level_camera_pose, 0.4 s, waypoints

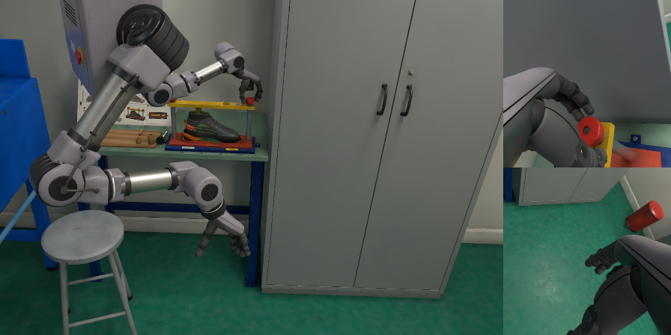R -55 809 922, -20 95 -22, 80 29 52, 96, tips 15 -12 123, 26 105 124, 5 106 125, -16 106 122, -40 102 103. L 23 700 1708, 1 100 -1, -82 0 -57, 45, tips 15 -16 124, 23 -77 125, 5 -77 125, -11 -40 66, -27 -38 59. Base. Camera 1691, 2 51 86, 100 -4 0
R486702480480595478580529552096t500500500i500500500m500500500r500500500l500500500 L506675677501600499418500443045t500500500i500500500m500500500r500500500l500500500 B500500500

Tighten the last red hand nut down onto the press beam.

R486702481480596478580529553096 L506675677500600500479500402033t500494500i500506500m500506500r500500499l500500499
